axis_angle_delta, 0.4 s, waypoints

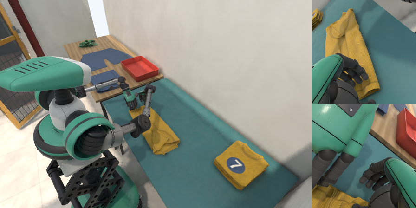R 567 117 844, 0 0 -100, 21 98 0, 40, tips 15 19 124, 21 74 125, 4 74 125, -12 75 122, -27 76 109. L 450 145 846, -1 0 -100, 16 99 0, 39, tips 15 -20 124, 21 -74 125, 4 -74 125, -13 -74 122, -28 -76 109. Base. Camera -38 -705 1717, 50 56 -66, 73 -68 -2

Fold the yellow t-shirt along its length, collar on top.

right position: 0.3 -0.3 -2.4; rotation: -0.04 0.02 1.00 1.3; gripper: 4.0; thumb: 0.0 0.0 0.0; middle: 0.0 0.0 0.0; ring: 0.0 0.0 0.0; little: -0.1 0.0 0.0
left position: 0.2 -0.3 -2.5; rotation: 0.29 -0.65 -0.70 0.7; gripper: 3.9; thumb: 0.0 -0.1 0.0; index: 0.0 0.0 0.0; middle: 0.0 0.0 0.0; ring: 0.0 0.0 0.0; little: 0.0 0.0 0.0
base: 0.0 0.0 0.0
